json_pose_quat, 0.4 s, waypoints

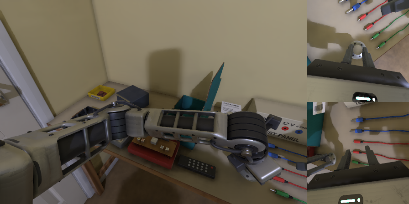R 479 -246 84, 43 42 -80, 34 -90 -28, 42. L 426 -110 70, 36 -37 -86, -72 -69 0, 26. Base. Head 26 36. Camera 119 38 446, 73 36 -59, 44 -90 0
{"right": {"position": [0.479, -0.246, 0.084], "rotation": [0.186, -0.940, -0.130, -0.255], "gripper": 0.042}, "left": {"position": [0.426, -0.110, 0.070], "rotation": [0.105, 0.887, -0.377, 0.245], "gripper": 0.026}, "base": [0.000, 0.000, 0.000], "head": [0.455, 0.629]}

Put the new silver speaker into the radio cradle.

{"left": {"position": [0.421, -0.049, 0.202], "rotation": [0.101, 0.899, -0.305, 0.298], "gripper": 0.000}}
